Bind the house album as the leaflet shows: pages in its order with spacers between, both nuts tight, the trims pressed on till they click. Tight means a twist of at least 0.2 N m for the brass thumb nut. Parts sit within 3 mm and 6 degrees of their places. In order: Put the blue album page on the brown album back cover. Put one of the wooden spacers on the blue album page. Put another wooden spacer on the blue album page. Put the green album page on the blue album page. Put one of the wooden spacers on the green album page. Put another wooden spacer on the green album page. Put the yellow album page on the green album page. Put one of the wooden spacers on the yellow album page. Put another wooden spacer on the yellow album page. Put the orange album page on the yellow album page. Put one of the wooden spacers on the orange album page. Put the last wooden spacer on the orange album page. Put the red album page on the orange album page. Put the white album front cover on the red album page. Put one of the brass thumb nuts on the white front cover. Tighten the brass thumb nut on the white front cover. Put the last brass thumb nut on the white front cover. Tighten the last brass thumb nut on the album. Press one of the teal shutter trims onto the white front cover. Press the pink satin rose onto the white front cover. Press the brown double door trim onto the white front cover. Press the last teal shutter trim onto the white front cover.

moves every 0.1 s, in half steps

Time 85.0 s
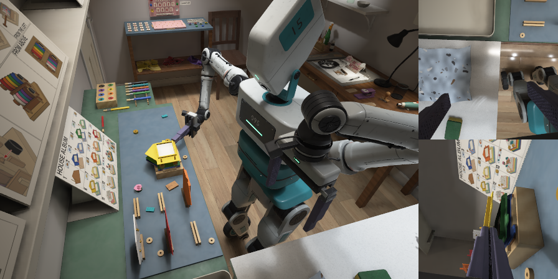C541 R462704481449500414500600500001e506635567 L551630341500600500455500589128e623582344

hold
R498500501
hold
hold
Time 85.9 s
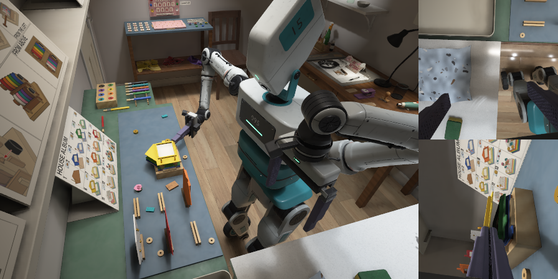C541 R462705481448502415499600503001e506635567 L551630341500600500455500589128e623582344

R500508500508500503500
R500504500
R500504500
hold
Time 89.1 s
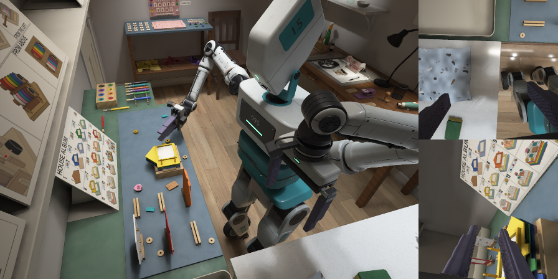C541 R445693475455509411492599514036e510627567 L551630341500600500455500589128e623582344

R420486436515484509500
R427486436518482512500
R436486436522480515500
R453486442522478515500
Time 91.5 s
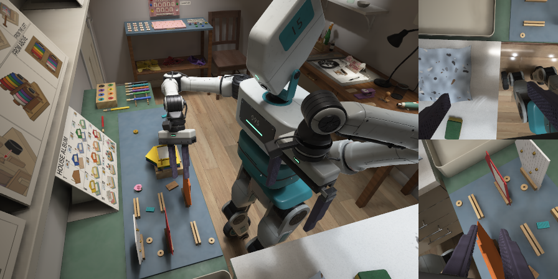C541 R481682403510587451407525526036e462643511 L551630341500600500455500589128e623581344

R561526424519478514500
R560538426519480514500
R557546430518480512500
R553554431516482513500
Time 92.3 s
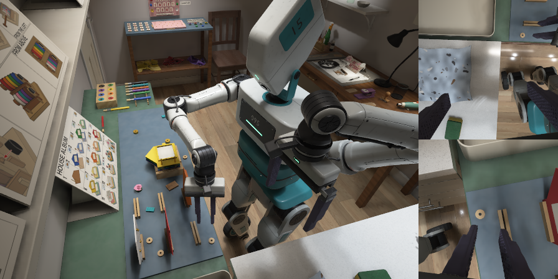C541 R504707373504598478400504502036e470643459 L551630341500600500455500589128e623581344

R535572455509488507500
R526556465507492506500
R515536478502494504500
R507520491
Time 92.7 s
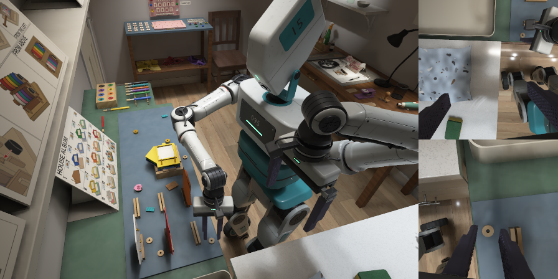C541 R508717367501599483400500496036e479647448 L551630341500600500455500589128e623582344

R502508499500500500500
hold
R500500500
hold
R500504500
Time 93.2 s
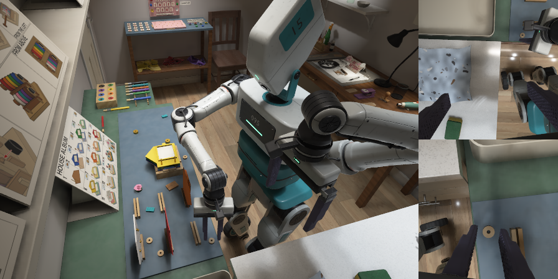C541 R509718367501599483400500497036e479648447 L551630341500600500455500589128e624582344

R500508500
R499516498
R499526498
R499526498
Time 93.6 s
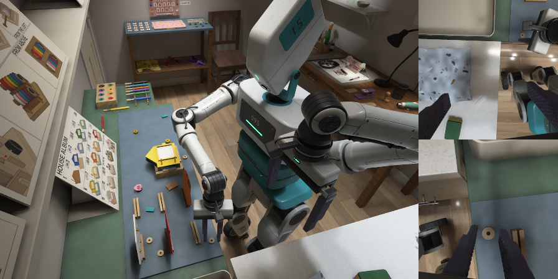C541 R508722367501599483400500497036e479650447 L551630341500600500455500589128e624582344

R499520498
R500512500
hold
hold
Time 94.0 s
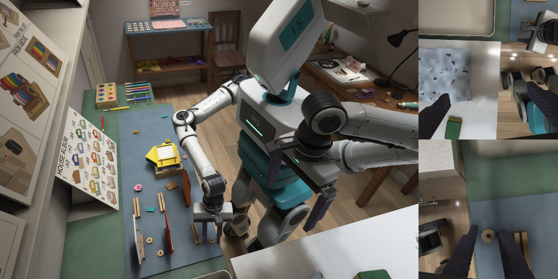C541 R508725366501599483400500497036e480651447 L551630341500600500455500589128e624582344

hold
R500498500498500501464
hold
hold
hold
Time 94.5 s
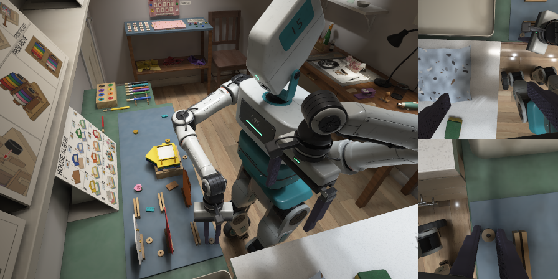C541 R508724367501598482400500497026e479651448 L551630341500600500455500589128e623582344

hold
hold
R498496501
R496486506
R493466518
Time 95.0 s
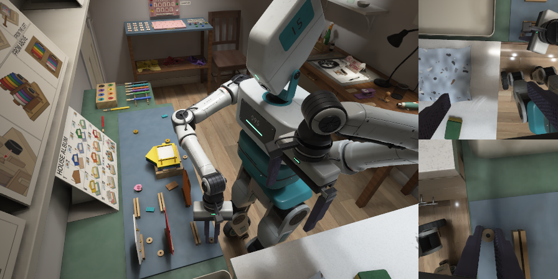C541 R508723367500598482400500497020e479650448 L551630341500600500455500589128e623582344

R483444536
R476432550
R471426560
R469422565
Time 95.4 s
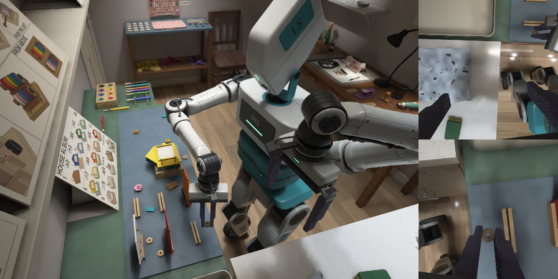C541 R503709377500598481400500497020e471643458 L551630341500600500455500589128e624582344

R468420568
R468422568
R468426568
R466432573
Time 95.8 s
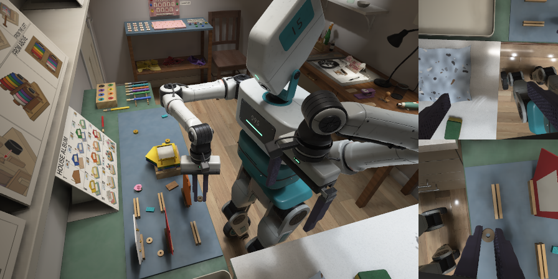C541 R496691392500598481400500497020e465634472 L551630341500600500455500589128e624582344

R462440579
R460456585
R456476591
R456494595
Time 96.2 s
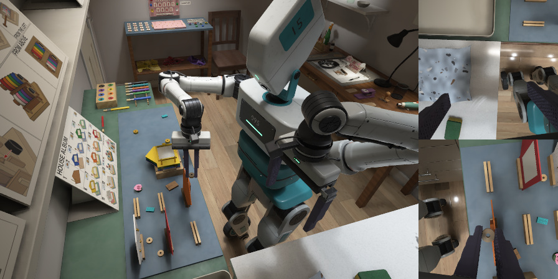C541 R487681410500598481400500497020e461631492 L551630341500600500455500589128e624582344

R454510596
R454520596
R455528593
R456536591
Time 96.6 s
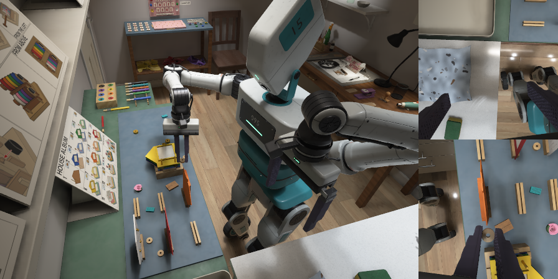C541 R477685432501598482400500497020e463636516 L551630341500600500455500589128e624582344

R457542588e535516596
R464542579
R471540560
R480530539
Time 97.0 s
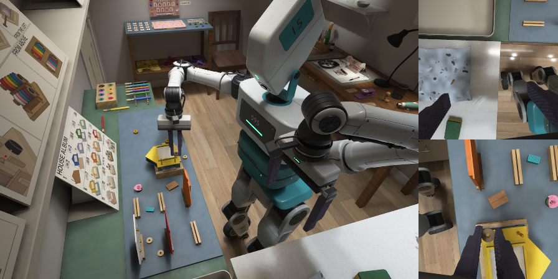C541 R469694449501598482400500497020e471640535 L551630341500600500455500589128e624582344

R491518519
R498510505
hold
hold
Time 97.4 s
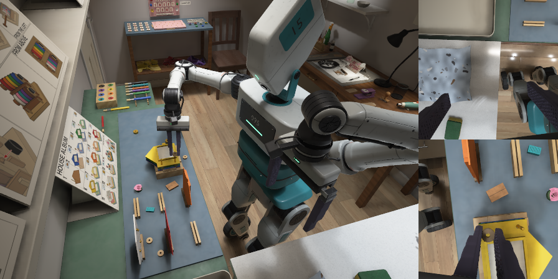C541 R468697451501598482400500497020e473640537 L551630341500600500455500589128e624582344

hold
R497502499
R497504499502502499500
R497508499
R497512499
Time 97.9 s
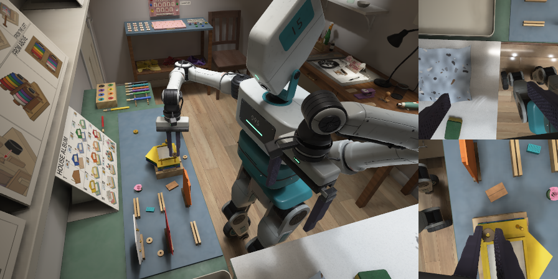C541 R467698451501599483400500498020e472641536 L551630341500600500455500589128e623582344

R500512500
R500510500
R500508500
R500504500
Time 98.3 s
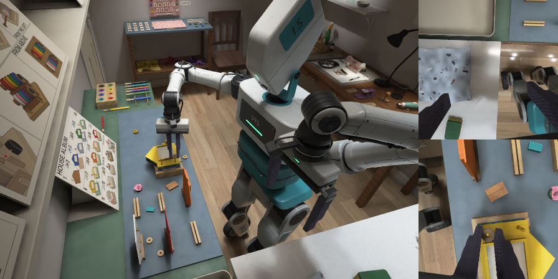C541 R467700451501599483400500497020e472642537 L551630341500600500455500589128e624582344

R500502500
hold
hold
R500506500
R500512500
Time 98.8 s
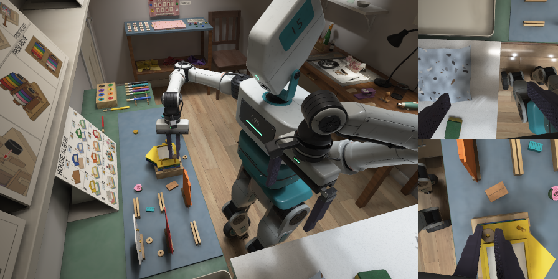C541 R467701451501599483400500498020e472642537 L551630341500600500455500589128e624582344

R500520500
R500526500
R500526500
R500520500
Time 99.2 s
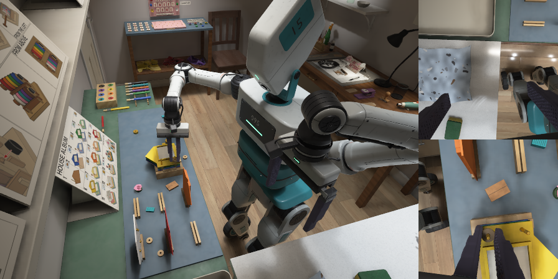C541 R467706451501599483400501497020e473644537 L551630341500600500455500589128e624582344

R500512500
hold
R500502500
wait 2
R500500500502500499516
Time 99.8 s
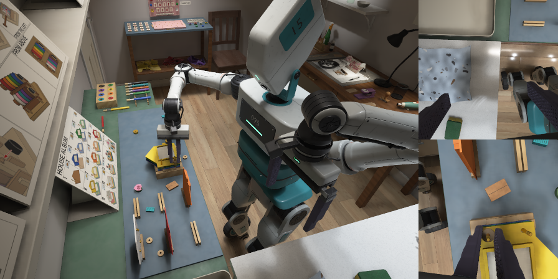C541 R467708451501599483400500497020e473644537 L551630341500600500455500589128e624582344

hold
hold
hold
R500494500
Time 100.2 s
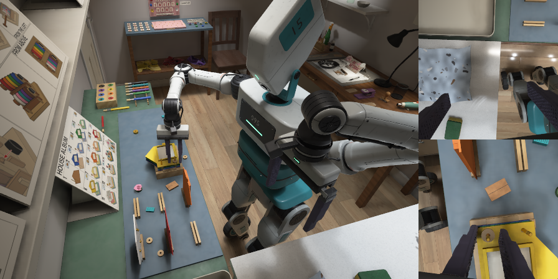C541 R467708451501599484400501497036e472644536 L551630341500600500455500589128e624582344

R500484500
R501468502500502500500
R503448507500508500500
R506444513502518499500
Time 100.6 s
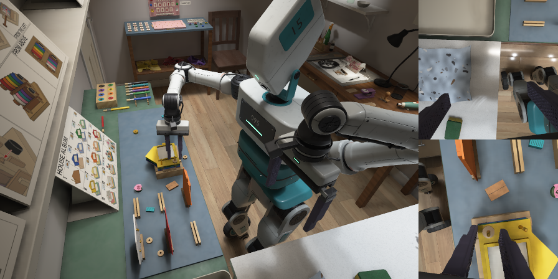C541 R468701451501599484400501500036e473642537 L551630341500600500455500589128e623582344

R507458521506528498500
R509480527505532496500
R510498528506534498500
R510508528507536497500
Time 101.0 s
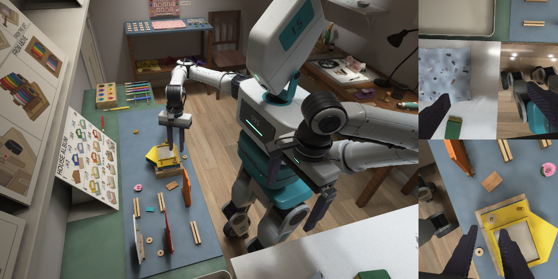C541 R469695457499599487403502524036e474640540 L551630341500600500455500589128e623582344

R510510528507536497500e508492514
R510510528506534498500
R510510528506534498500
R513512529505536496500
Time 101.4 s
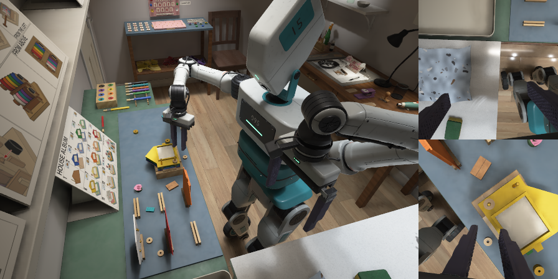C541 R472697463498600492413502549036e476639543 L551630341500600500455500589128e623582344

R512512528505536496500
R510512528507536497500
R510516528507536497500
R510530528506534498500
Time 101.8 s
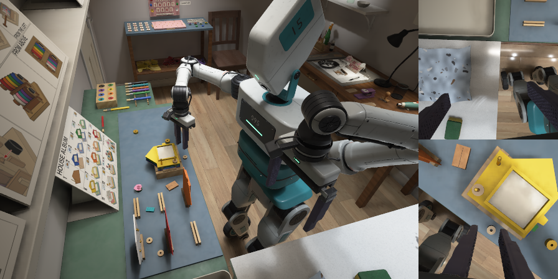C541 R474700469499600497430501572036e479640546 L551630341500600500455500589128e623582344

R509550527506532498500
R507562521504526498500
R506564515504516498500
R504552509502510499500
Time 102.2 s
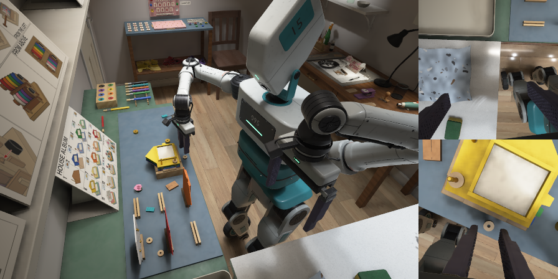C541 R476713474501600501446500584036e481643549 L551630341500600500455500589128e623582344

R501532502
R500516500
hold
hold
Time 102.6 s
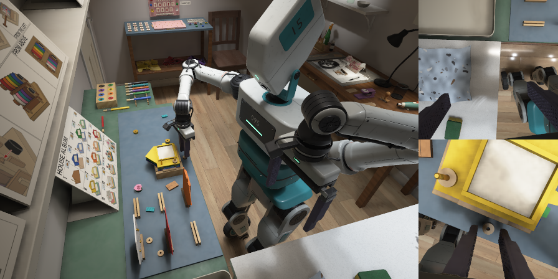C541 R476718474500600501447500585036e482644549 L551630341500600500455500589128e624582344

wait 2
R500506500
R500514500
R500524500
R500530500
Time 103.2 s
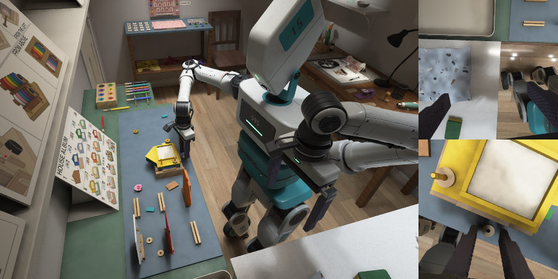C541 R476721474500600501447500585036e482645549 L551630341500600500455500589128e623582344

R500526500498500501500
R500516500
R500508500
hold
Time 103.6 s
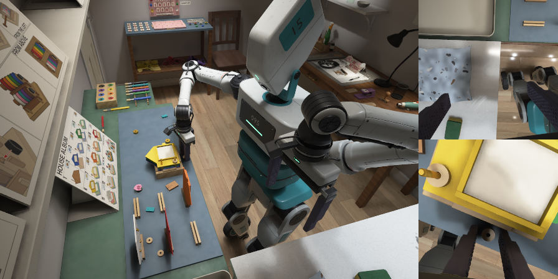C541 R476725474500600500447500585036e482646549 L551630341500600500455500589128e623582344

hold
hold
R500498500500500500464
hold
hold
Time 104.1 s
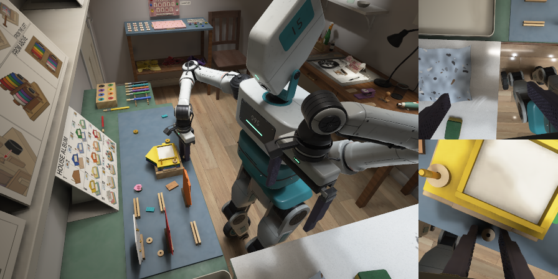C541 R476725474500600500447500585030e482646549 L551630341500600500455500589128e623582344

hold
hold
hold
R500496500
R500486500
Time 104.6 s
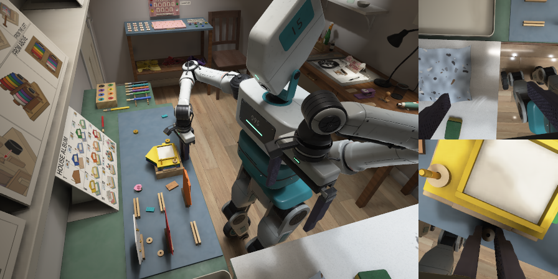C541 R476724474500600500447500585021e482646549 L551630341500600500455500589128e623582344

R500470500
R500454500
R497440497500496500500e497478497
R494430492500490500500e491476489
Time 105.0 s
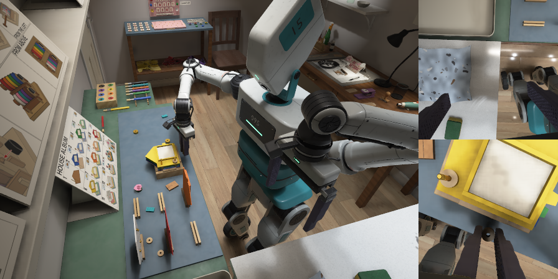C541 R476714474500600500446500584021e482643549 L551630341500600500455500589128e623582344

R488430483502482499500e481482480
R481438476502474499500e474484476
R477448471500470500500
R476462469500468500500
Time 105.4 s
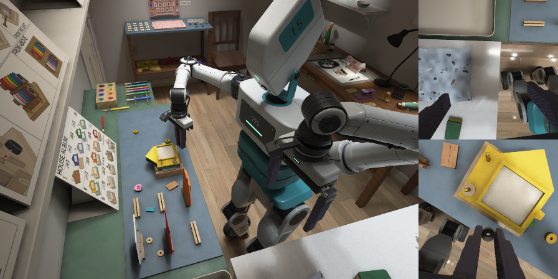C541 R472700469500600500432500573021e477639544 L551630341500600500455500589128e623582344

R473472468500466500500
R473476468500466500500
R473480468500466500500
R473486468500466500500
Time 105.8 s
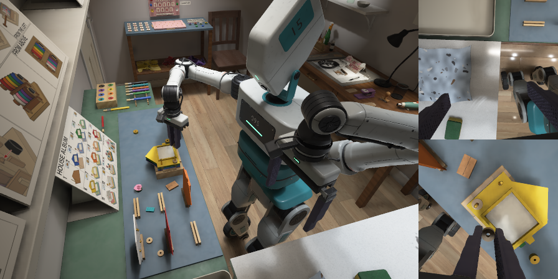C541 R466695462500600500415500553021e472638536 L551630341500600500455500589128e623582344

R473490468500466500500
R473494468501466502500
R473498468499466503500
R473500468498466501500
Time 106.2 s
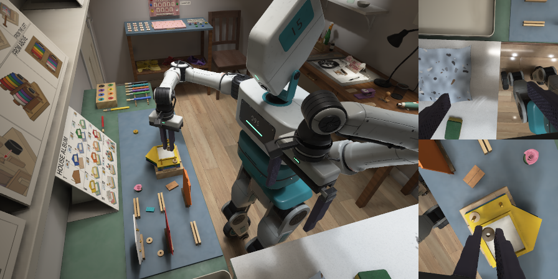C541 R460693455500600501404500529021e468638529 L551630341500600500455500589128e623582345

R474500470500466500500
R474502470500466500500
R477508473500470500500
R482514479500478500500
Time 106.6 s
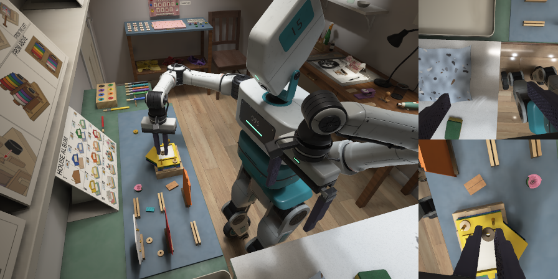C541 R455694448501600501400501503021e465638521 L551630341500600500455500589128e623582345

R487516486498486501500
R495512493
R499506498
hold
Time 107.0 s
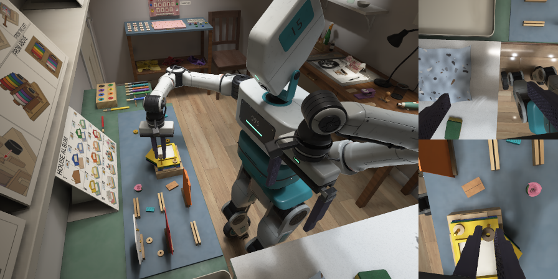C541 R453697447500600500400500497021e465640520 L551630341500600500455500589128e623582344

hold
R500502500500498500500
R500506500
R500512500
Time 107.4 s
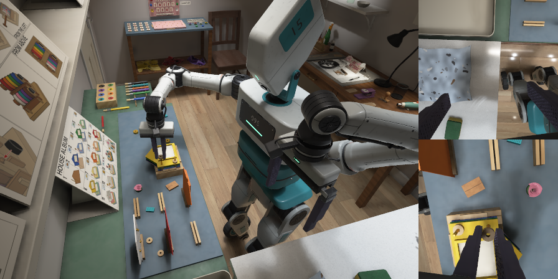C541 R453698447500600500400500496021e465640520 L551630341500600500455500589128e623582344

R500514500
R501512502
R501510502
R500508500
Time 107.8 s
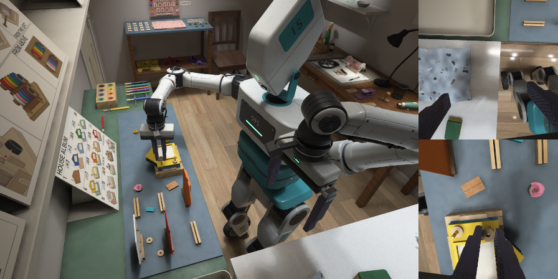C541 R453700447500600500400500496021e465641520 L551630341500600500455500589128e623582344

hold
R500502500
hold
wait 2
R500506500
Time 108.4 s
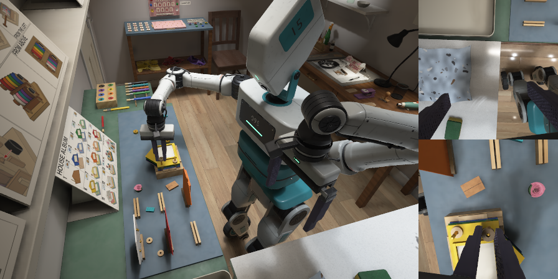C541 R453701447500600500400500496021e465641521 L551630341500600500455500589128e623582344

R500512500
R500520500
R500526500
R500526500
